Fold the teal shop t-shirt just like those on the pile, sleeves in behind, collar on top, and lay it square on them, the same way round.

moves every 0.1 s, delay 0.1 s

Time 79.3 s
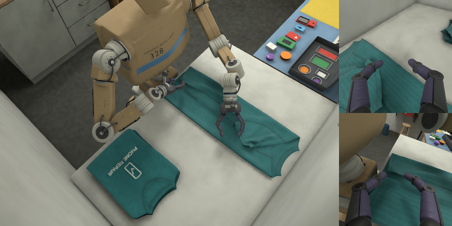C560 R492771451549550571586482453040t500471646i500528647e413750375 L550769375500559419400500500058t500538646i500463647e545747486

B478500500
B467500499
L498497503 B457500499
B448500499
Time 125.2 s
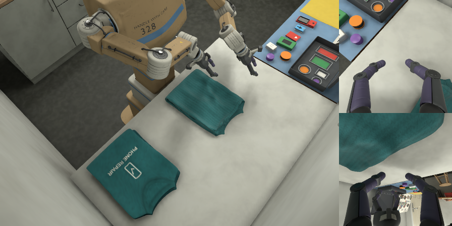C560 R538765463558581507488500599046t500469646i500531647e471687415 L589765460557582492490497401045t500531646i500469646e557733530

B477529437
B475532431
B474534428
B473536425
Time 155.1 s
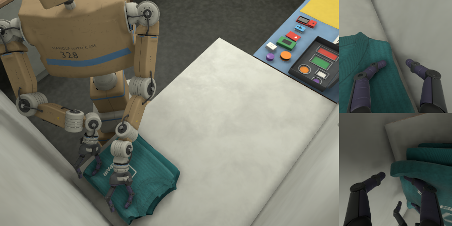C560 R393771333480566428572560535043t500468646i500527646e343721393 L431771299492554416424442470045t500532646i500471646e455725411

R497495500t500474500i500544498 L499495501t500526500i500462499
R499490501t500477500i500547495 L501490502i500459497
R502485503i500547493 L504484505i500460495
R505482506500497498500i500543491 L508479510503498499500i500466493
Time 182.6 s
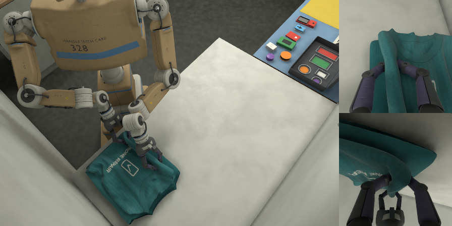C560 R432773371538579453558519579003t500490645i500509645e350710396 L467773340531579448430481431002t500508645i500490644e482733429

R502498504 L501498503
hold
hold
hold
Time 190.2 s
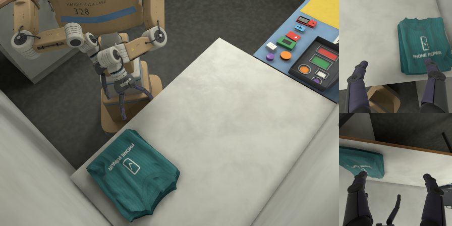C560 R425746428547576456562507578126t500425646i500574647e341690444 L450736394535582455428493431126t500575646i500426647e468712467

hold
hold
R499498503
hold
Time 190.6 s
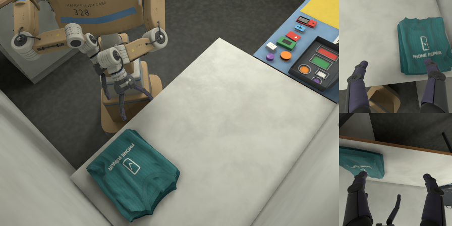C560 R425746428547576456562507578126t500425646i500574647e341690444 L450735394535582455428493431126t500575646i500426647e469713467

hold
hold
hold
hold
R500498502
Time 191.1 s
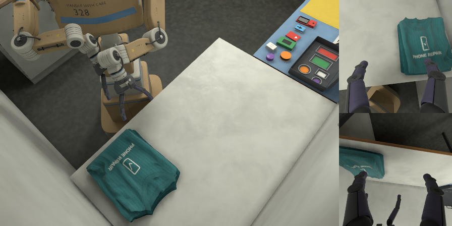C560 R425746428547576456562507578126t500425646i500574647e341690444 L450736393535582455428493431126t500575646i500426647e469713467

L500499501
hold
hold
hold
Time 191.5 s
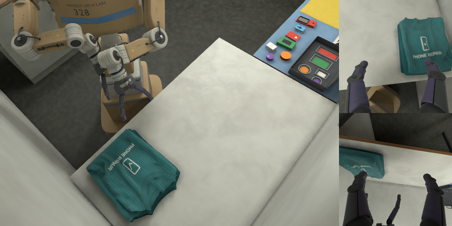C560 R425746428547576456562507578126t500425646i500574647e341690444 L450736393535582455428493431126t500575646i500426647e469713467

hold
hold
hold
hold
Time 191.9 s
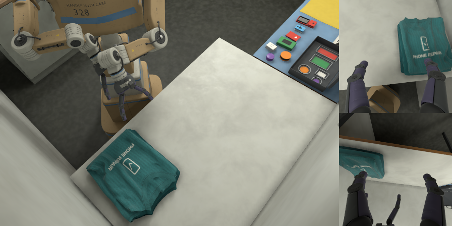C560 R425746428547576456562507578126t500425646i500574647e341690444 L450736393535582455428493431126t500575646i500426647e469713467

done
